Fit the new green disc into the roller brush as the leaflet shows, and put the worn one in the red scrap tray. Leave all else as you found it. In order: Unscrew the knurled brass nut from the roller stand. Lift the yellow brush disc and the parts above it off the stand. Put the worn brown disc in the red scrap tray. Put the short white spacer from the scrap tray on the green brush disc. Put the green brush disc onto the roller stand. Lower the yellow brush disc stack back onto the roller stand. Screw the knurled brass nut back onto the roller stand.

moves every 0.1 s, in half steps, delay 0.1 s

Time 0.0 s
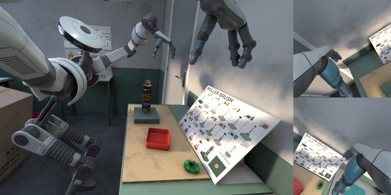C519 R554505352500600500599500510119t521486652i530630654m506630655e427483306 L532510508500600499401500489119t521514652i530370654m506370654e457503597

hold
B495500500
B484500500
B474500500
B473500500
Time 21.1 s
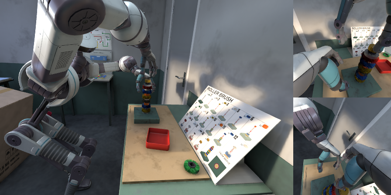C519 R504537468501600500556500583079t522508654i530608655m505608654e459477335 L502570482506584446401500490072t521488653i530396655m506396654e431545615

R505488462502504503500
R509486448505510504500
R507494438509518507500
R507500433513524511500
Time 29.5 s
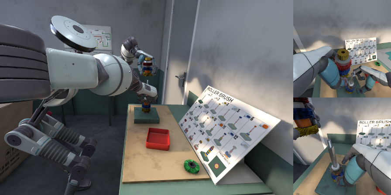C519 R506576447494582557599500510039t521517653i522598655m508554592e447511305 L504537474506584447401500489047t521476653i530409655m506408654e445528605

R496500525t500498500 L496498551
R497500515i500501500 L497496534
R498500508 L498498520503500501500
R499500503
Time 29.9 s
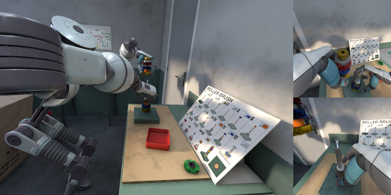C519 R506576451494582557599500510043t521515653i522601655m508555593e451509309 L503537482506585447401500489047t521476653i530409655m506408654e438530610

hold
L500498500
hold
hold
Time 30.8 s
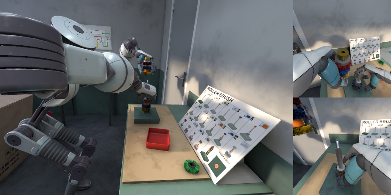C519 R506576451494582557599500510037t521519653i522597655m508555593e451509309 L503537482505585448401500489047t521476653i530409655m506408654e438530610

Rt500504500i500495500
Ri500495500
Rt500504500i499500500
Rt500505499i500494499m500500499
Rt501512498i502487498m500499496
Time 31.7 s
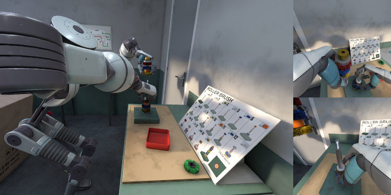C519 R506575451494582557599500510030t521523653i522593655m509554588e451508309 L503537482505585448401500489047t521476653i530409655m506408654e438530610

R498440501m500500496
R500420500t502519497m500500496e477470497
R500410500
R500408500m500500496 Lt506463489i499523494
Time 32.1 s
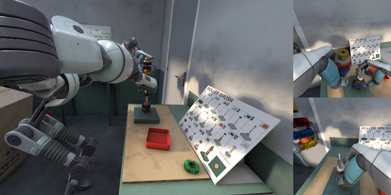C519 R506562451494582557599500510030t521523653i522593655m509554583e447504308 L503537482505585448401500489047t521476653i530409655m506408654e438530610

R500408500
R500410500
R498416501m500501498e482476501
R500430496 Lt504461489i499525494
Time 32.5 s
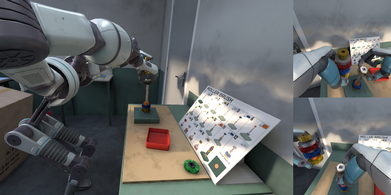C519 R506541451494582557599500510030t521523653i522593655m509554580e441495309 L503537482505585448401500489047t523476653i530409655m506408654e438530610

R504452486500500500500
R510470471
R514488452
R519502433500498500500
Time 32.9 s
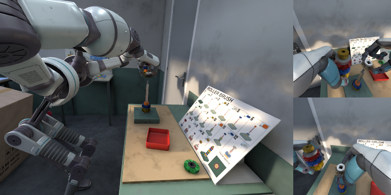C519 R507534446494582557599500510031t521523653i522593655m509555579e437497306 L503537482505585448401500489047t523476653i530408655m506408654e438530610

R521514418500494500500 Lt503463489i499524494m500512497
R524530414500488500500
R523552421500480500500
R523570428500472500500
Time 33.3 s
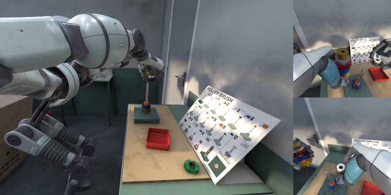C519 R512540429489582556598500519031t521523653i522593655m509555579e430512296 L503537482506585448401500489047t523476653i529408655m506408654e438530610

R523582433500468500500
R521586434500466500500e485568479
R521586434500464500500e491556485
R521586434500464500500e497544490
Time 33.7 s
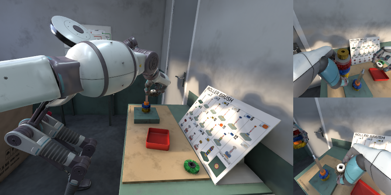C519 R515556417478582553592500539031t521523653i522593655m509555579e427523292 L503537482506585448401500489047t523476653i529408655m505408654e438530610

R521586434500466500500e505536497 Lt503464490i500524494
R521588434500466500500e513524502
R521586434500464500500e519514505
R520580439500466500500e526508508
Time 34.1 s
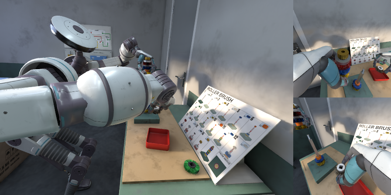C519 R519574402465582546580500561031t521523653i522593655m509555579e427531291 L503537482506585448401500489047t522476653i530408655m506408654e438530610

R518572448498470501500e532508511
R513556460497478499500
R509538472499484498500
R503518485
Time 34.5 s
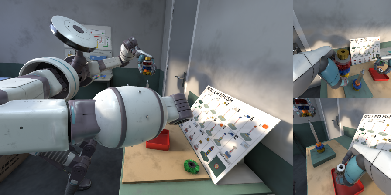C519 R522588391457582538566499576031t521523653i522593655m509555579e433533293 L503537482505585448401500489047t522476653i530408655m506408654e438530610

R501506495
R500500500498500501500
hold
Lt502464490
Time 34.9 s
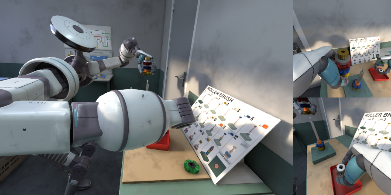C519 R522589391456582537565500576031t521523653i522593655m509555579e434533294 L503537482505585448401500489047t522476653i530408655m506408654e438530610

R500504500
R499512498
R499526498
R500540500
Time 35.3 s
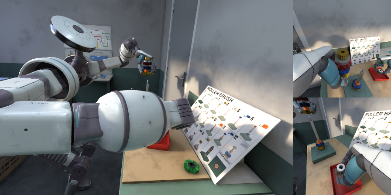C519 R522592390456582537565500576031t521523653i522593655m509555579e434534294 L503537482505585448401500489047t521476653i530408655m506408654e438530610

R500548500
R500548500
R500538500
R500526500
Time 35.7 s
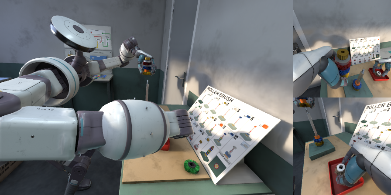C519 R522601391456582537565500576031t521523653i522593655m509555579e436535294 L503537482505585448401500489047t521476653i530408655m506408654e438530610

R500514500
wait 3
Rt500509499i501490499
Rt501500500i500499500
Rt500499500i500501500
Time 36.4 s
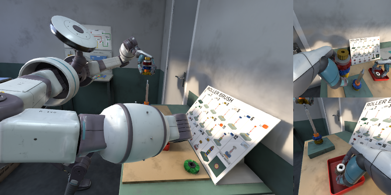C519 R522603391456582537565500576031t521523653i521593655m509555579e436535294 L503537482505585448401500489047t521476653i530408655m506408654e438530610

hold
Rt500499500i500501500
Ri500501500
Rt500496500i500503500
Rt500497500i500503500
Rt500498500m500500502
Rm500499507
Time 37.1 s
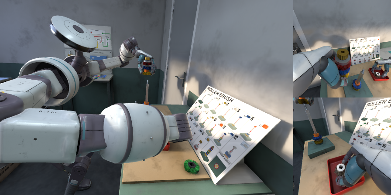C519 R522603391456582537565500576038t521518653i521597655m509555579e436535294 L503537482505585448401500489047t521476653i530408655m506408654e438530610

R499498498t500501500i500500499m500498509
R499490498i500499500m500499508
R500476500m500500507
R500460500m500501504
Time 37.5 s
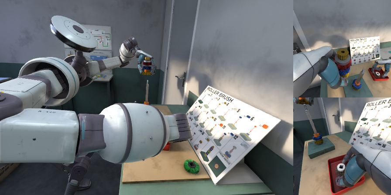C519 R522602390456582537565500576037t521518653i521598654m509553587e435535294 L503537482505585448401500489047t521476653i530408655m506408654e438530610

R498450501
R498448501m500501501
R500456500m500500501
R500470500m500500501
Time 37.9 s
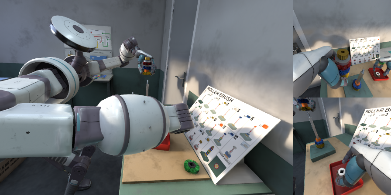C519 R522592391456582537565500576037t521519653i521597655m509554592e434533294 L503537482505585448401500489047t521476653i530408655m506408654e438530610

R500482500m500500501
hold
hold
hold
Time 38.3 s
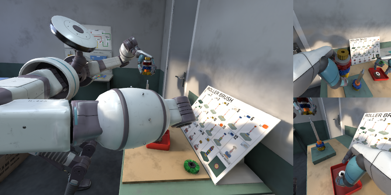C519 R522589390456582537565500576037t521519653i521597655m509554593e434533294 L503537482505585448401500489047t521476653i530408655m506408654e438530610

Rt500499500i500502500
Rt500492501i500510501
Rt500481501i500521500
Rt500473499i500527498
Rt500475498i500522497
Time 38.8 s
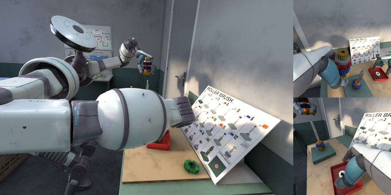C519 R522589390456582537565500576064t521502654i521617655m509554593e434533294 L503537482505585448401500489047t521476653i530408655m506408654e438530610

hold
hold
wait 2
R500500500498500497500t500507501i500497501
R498502501497500495500t500511501i500494502
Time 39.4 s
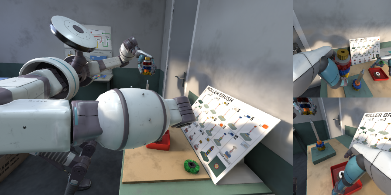C519 R522589390456582537565500576085t521487652i521629653m509554593e433533294 L503537482505585448401500489047t521476653i530408655m506408654e438530610

R498502504492500491500t500513501i500491502
R498502504488500488500t500512500i500489501
R498502504486500485500t500511500i500489500
R497504502487500482500t500511500i500490499
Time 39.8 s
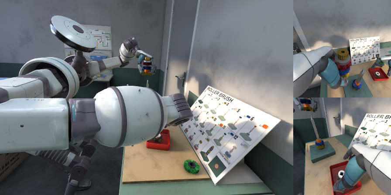C519 R522589391462587532565500576063t522502653i521617655m509554593e432532293 L503537482505585448401500489047t521476653i530408655m506408654e438530610

R497504502487500482500t500509498i500491500
R497504502486500485500t501510491i500490497
R498504504486500485500t502512484i501490492
R498504504485500483500t502510482i502490486
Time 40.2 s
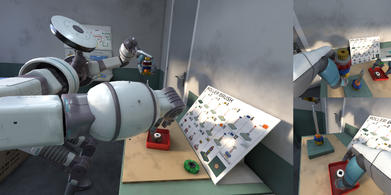C519 R522591391473593523565500576043t522516649i521604653m509554593e429532292 L503537482505585448401500489047t521476653i530408655m506408654e438530610

R495506503485500483500i503491484
R495504503485500483500t500506495i502491489
R497504502489500486500t500503499i499501502
R498506504491498489500t501506499i500499504m500500498
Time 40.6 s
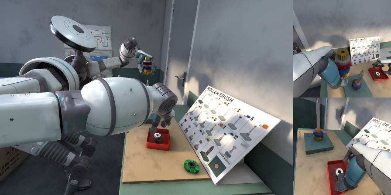C519 R522592391483598514565500576029t524524634i524592637m509554593e428532291 L503537482505585448401500489047t521476653i530408655m506408654e438530610

R499510503493498492500t500500499i500499498m500500501
R498514501497500495500t500501500i501497494m500500501
R499516498t500501500m500500501
R499518498499500498500i500498498
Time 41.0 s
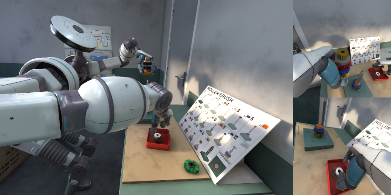C519 R522594391489599510564500577025t524528633i524591637m509554593e427532291 L503537482505585448401500489047t521476653i530408655m506408654e438530610

R500518500t500499500
R499518503t500503499i501494498m500500498
R500518500t500499500i500499500m500499500
R500518500t500501500i500499500m500499500
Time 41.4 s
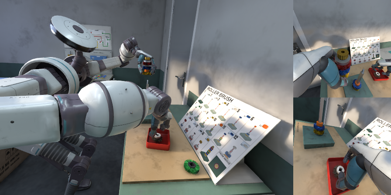C519 R522598391490599509564500577021t524529633i525587634m509554592e427532291 L503537482505585448401500489047t521476653i530408655m506408654e438530610

R499518498t500505499i500496499m500500498e503510501
R500518500t500500501i500499500m500501500
R500518500i500501501
R500516500t500497501m500500502
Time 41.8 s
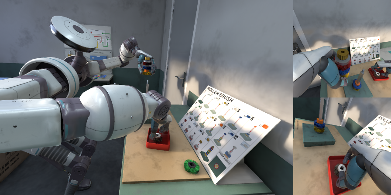C519 R522602391489599509564500577017t524532632i526585634m509554591e428534291 L503537482505585448401500489047t521476653i530408655m506408654e438530610

R498512501t500499500
R500508500
R500506500
hold
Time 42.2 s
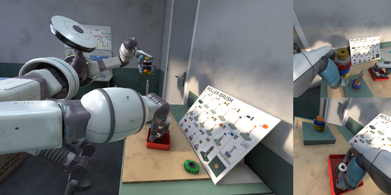C519 R522604391490599509564500577021t524530633i525587635m509554593e428534291 L503537482505585448401500489047t521476653i530408655m506408654e438530610

hold
Rt500503500i500497500
Rt500505500i500495500
hold
Ri501496501
Rt500497500i500500501
Rt500499500i500499500m500500498
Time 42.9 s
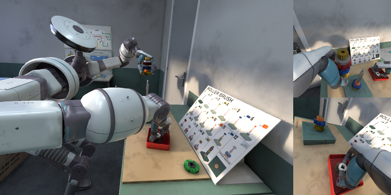C519 R522604391490599509564500577015t524533633i526583635m509554593e428534291 L503537482505585448401500489047t521476653i530408655m506408654e438530610

Rt500500499i500498499m500499496
Rt500502500
R499500498t500503500i500497500m500500496
R499490498m500500496
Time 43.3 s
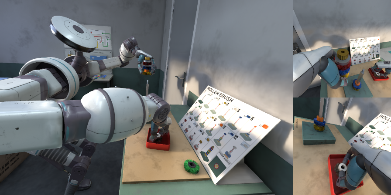C519 R522604391490599509564500577015t524533632i526582634m509554590e428534291 L503537482505585448401500489047t521476653i530408655m506408654e438530610

R500476500m500500496
R498460501m500500496
R502454496500502500500m500501497
R509456488500504500500m500501499
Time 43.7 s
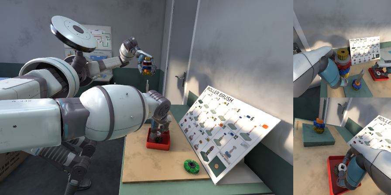C519 R522598391490599509564500576014t524533633i526581635m509554584e427533291 L503537482505585448401500489047t521476653i530408655m506408654e438530610

R519464473500510500500
R531474454500516500500m500500501
R544480437499522503500
R555482424498526501500
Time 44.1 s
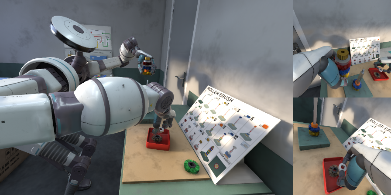C519 R527591384491599510571499571014t524534633i526582635m509555584e425533290 L503537482505585448401500489047t521476653i530408655m506408654e438530610

R561484415500530500500
R563492410500532500500
R564506409499532498500e499510498
R563518410497532499500
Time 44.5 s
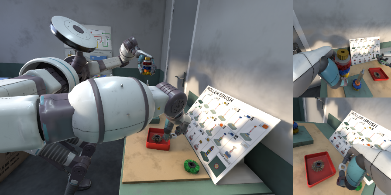C519 R539589366492599513584500554014t524534633i526582635m509554584e423534290 L503537482506585448401500489047t521476653i530408655m506408654e438530610

R560524416497530499500t500502499i500497499
R552524427499526498500t501503499i501496498m500500499
R539520444499522498500m500501498
R526514461499514498500t500503499m500501497
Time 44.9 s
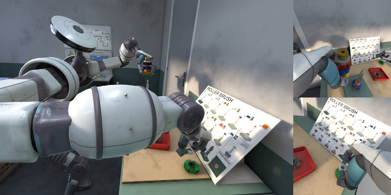C519 R551594350494599514593500536014t525534633i526581635m509555584e425534290 L503537482505585448401500489047t521476653i530408655m506408654e438530610

R516506479496508498500
Ri500497499
Rt500502500i500498500m500499501
Rm500499502
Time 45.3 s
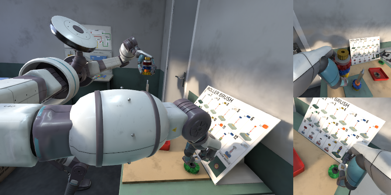C519 R554595346496599513595500531014t524534633i526581635m509555581e425534290 L503537482505585448401500489047t521476653i530408655m506408654e438530610

Rt500502499m500499503
R498504501
R499510505
R495518512499502503500
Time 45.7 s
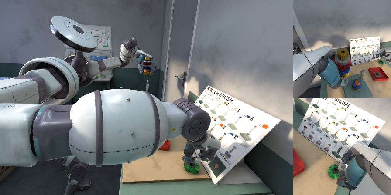C519 R554595346496599513595500531014t524534633i526581635m509554584e425534290 L503537482505585448401500489047t521476653i530408655m506408654e438530610

R494528517498502504500
R494534517498502504500
R495532512
R498524504
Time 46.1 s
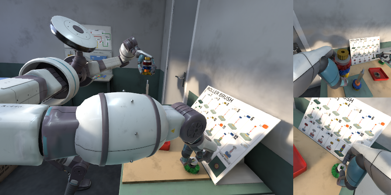C519 R553601349494599512596503529013t524534633i526580635m509554584e427533291 L503537482505585448401500489047t521476653i530408655m506408654e438530610

R498520501 Lt504464490i499523494m501513496
R500514500
hold
hold
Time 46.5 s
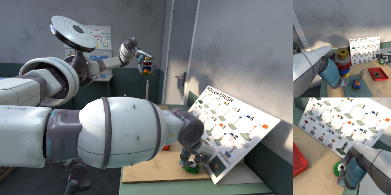C519 R553604350494599512596503529013t524535632i526581635m509554584e427534291 L503537482506585448401500489047t521476653i529408655m506408654e438530610

Ri501496499
Rt501502501
Rt500501500i500498499
Rt499500500i499500500
Rt500499500i500501500
Ri500501500
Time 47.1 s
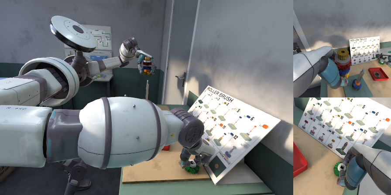C519 R553604350494599512596503529013t524535632i526582635m509554584e427534291 L503537482505585448401500489047t522476653i529408655m506408654e438530610

Rt500498500i500501500
Rt500498500i500502500
Rt500494500i499506500
Rt500493501i499508500m500500504
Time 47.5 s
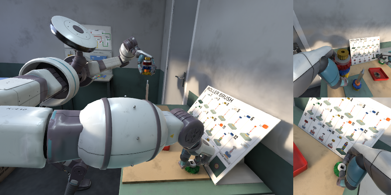C519 R553605350494599512596503529016t524532632i526583635m509554584e427534291 L503537482505585448401500489047t522476653i529408655m506408654e438530610

Rt500496501i499508501m500500506
Rt500500501i499506501m500500506
R500496500m500500504
R500486500t500501500m500500503
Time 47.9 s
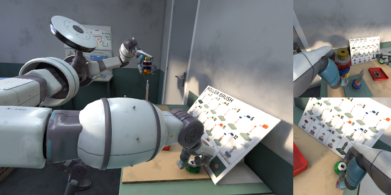C519 R553605350494599512596502529024t524527633i525589635m509554590e427534291 L503537482505585448401500489047t522476653i529408655m506408654e438530610

R501468497i499501501
R504450491i500497500
R503448485
R504462484
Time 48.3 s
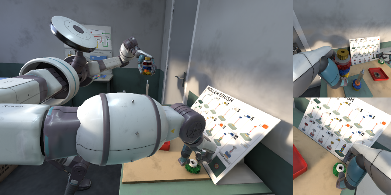C519 R553599349494599512596502529024t524528633i524591636m509554593e427533291 L503537482505585448401500489047t522476653i529408655m506408654e438530610

R504480486
Ri500499500
hold
hold
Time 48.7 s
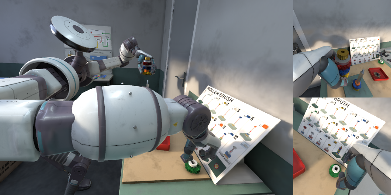C519 R554594346494599512596503529022t524528633i525588635m509554593e426532291 L503537482505585448401500489047t522476653i529408655m506408654e438530610

hold
Rt500499501i500501502
Rt501493510i498510511
Rt500478519i496525518
Rt499466518i497533515
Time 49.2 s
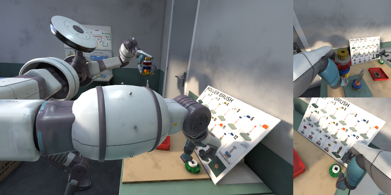C519 R554594346494599512596503529036t525521643i523600647m509554593e426532291 L503537482505585448401500489047t522476653i529408655m506408654e438530610

R500498500t499466509i499527506
Rt498478501i501515500
Rt498490498i501507499
Ri500503499
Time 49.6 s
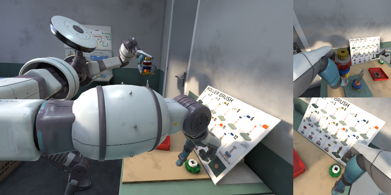C519 R554593346494599512596503529083t523487652i522628653m509554593e426532291 L503537482505585448401500489047t522476653i529408655m506408654e438530610

hold
R500500500503500501500t500505501i500498501
R500500500506498503500t500509501i500496501
R502502499512496505500t500511501i500494501
